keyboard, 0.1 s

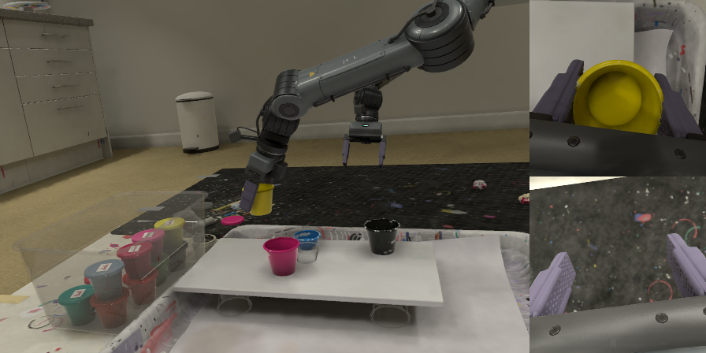R 264 293 1267, -24 82 -51, -95 -9 31, 94. L -55 290 975, -38 90 19, 45 0 89, 67. Base. Camera 480, -2 24 97, 99 10 0

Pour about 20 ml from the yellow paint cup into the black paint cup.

L> d13 r1 s6 e2 l1 x4
